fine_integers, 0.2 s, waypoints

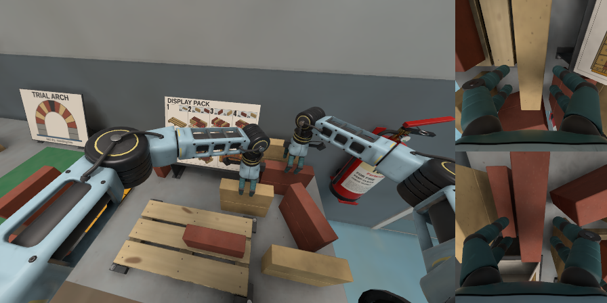R 537 -302 224, 0 0 -100, -97 26 0, 66, tips 19 -41 131, 19 41 131, -19 41 131, -19 -41 131. L 451 -103 224, 0 0 -100, 97 -25 0, 65, tips 19 41 131, 19 -41 131, -19 -41 131, -19 41 131. Base. Camera 136 -8 720, 70 -5 -71, -7 -100 0
53735,-30241,22393,19113,-24896,-21,6614,1860,-4150,13116,1857,4084,13087,-1857,4069,13086,-1857,-4111,13100,45104,-10306,22422,24774,19286,-12,6513,1857,4064,13108,1857,-4069,13135,-1857,-4075,13134,-1857,4063,13132,0,0,0

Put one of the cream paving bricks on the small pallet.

53731,-30246,22398,19113,-24894,-14,6662,1859,-4210,13069,1857,4110,13085,-1857,4148,13083,-1857,-4077,13101,45122,-10311,21106,24782,19288,-12,5598,1857,3564,13109,1857,-3569,13135,-1857,-3575,13134,-1857,3563,13132,11,-5,0
